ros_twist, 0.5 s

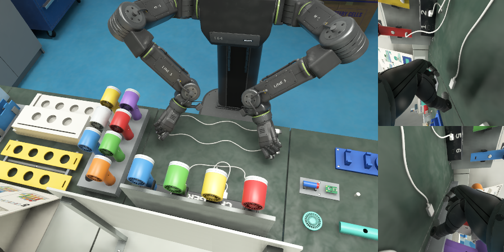R 508 -214 828, 0 -65 -76, 100 0 0, 30, tips 13 10 91, 13 69 91, 6 36 62, -8 33 55, -18 33 50. L 512 207 828, 4 64 -77, -100 5 0, 27, tips 13 -12 91, 13 -67 92, 5 -37 62, -9 -34 56, -18 -34 49. Base. Camera 1002 109 1701, -51 -21 -83, -24 97 -10

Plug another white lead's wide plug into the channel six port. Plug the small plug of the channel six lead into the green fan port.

right_twist: {linear: {x: 0.001, y: -0.002, z: -0.015}, angular: {x: 0.00, y: 0.00, z: 0.00}}
right_gripper: {position: 0.020}
right_thumb: {thumb_x: 0.001, thumb_y: 0.014, thumb_z: 0.001}
right_index: {index_x: 0.002, index_y: -0.017, index_z: 0.000}
right_middle: {middle_x: 0.000, middle_y: 0.000, middle_z: 0.000}
right_ring: {ring_x: 0.000, ring_y: 0.000, ring_z: 0.000}
right_little: {little_x: 0.000, little_y: 0.000, little_z: 0.000}
left_twist: {linear: {x: -0.002, y: 0.002, z: -0.015}, angular: {x: 0.00, y: 0.00, z: 0.00}}
left_gripper: {position: 0.019}
left_thumb: {thumb_x: 0.002, thumb_y: -0.010, thumb_z: 0.000}
left_index: {index_x: 0.001, index_y: 0.018, index_z: 0.000}
left_middle: {middle_x: 0.000, middle_y: 0.000, middle_z: 0.000}
left_ring: {ring_x: 0.000, ring_y: 0.000, ring_z: 0.000}
left_little: {little_x: 0.002, little_y: 0.002, little_z: 0.002}
cmd_vel: {linear: {x: 0.000, y: 0.000}, angular: {z: 0.000}}
